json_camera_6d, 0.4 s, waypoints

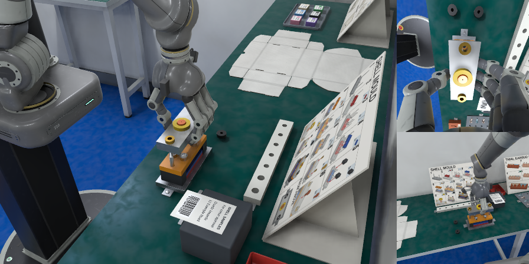R -39 -16 891, 4 79 61, 91 22 -35, 52, tips 0 -38 175, 30 37 178, 0 37 178, -30 37 178. Camera 670, -5 -79 -61
{"arm": {"position": [-0.039, -0.016, 0.891], "rotation": [0.415, -0.573, 0.707, 0.909, 0.223, -0.353], "gripper": 0.052, "thumb": [0.000, -0.038, 0.175], "index": [0.030, 0.037, 0.178], "middle": [0.000, 0.037, 0.178], "ring": [-0.030, 0.037, 0.178]}}

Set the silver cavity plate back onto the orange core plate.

{"arm": {"position": [-0.039, -0.014, 0.892], "rotation": [0.415, -0.575, 0.705, 0.909, 0.221, -0.354], "gripper": 0.036, "thumb": [0.000, -0.010, 0.166], "index": [0.030, 0.021, 0.174], "middle": [0.000, 0.020, 0.174], "ring": [-0.030, 0.020, 0.174]}}
